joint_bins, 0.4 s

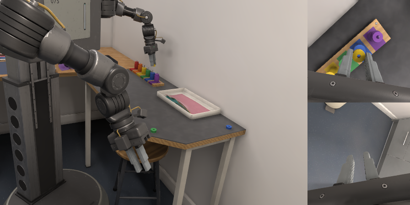R joints 92 24 -123 101 -45 -33 64, 608 -178 91, 52 5 -85, 84 10 53, 21. L joints 95 131 -105 99 -65 1 65, 96 721 117, 26 4 -96, 13 -99 0, 25. Torso joints 743. Base. Camera 918 -718 563, -44 81 -40, 85 52 10

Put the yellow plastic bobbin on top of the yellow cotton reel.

128 128 128 128 128 128 128 48 120 137 127 94 134 146 105 35 128 128 128 128
